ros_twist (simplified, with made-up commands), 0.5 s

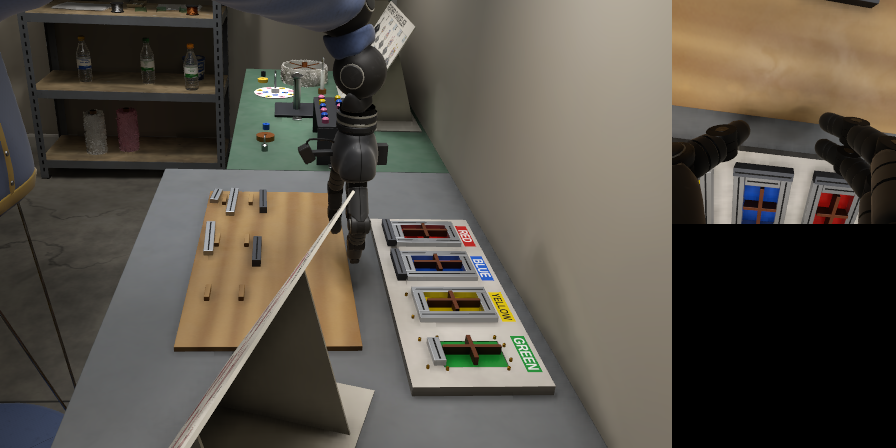R 781 -18 64, -1 2 -100, -27 96 2, 70, tips 0 -47 177, 15 45 178, -15 45 178. Base. Camera 855 -1009 561, -9 90 -43, 99 12 4

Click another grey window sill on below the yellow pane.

twist: {linear: {x: -0.225, y: 0.010, z: -0.005}, angular: {x: 0.00, y: 0.00, z: -0.02}}
gripper: {position: 0.069}
thumb: {thumb_x: 0.000, thumb_y: 0.000, thumb_z: 0.000}
index: {index_x: 0.000, index_y: 0.000, index_z: 0.000}
middle: {middle_x: 0.000, middle_y: 0.000, middle_z: 0.000}
cmd_vel: {linear: {x: 0.000, y: 0.000}, angular: {z: 0.000}}
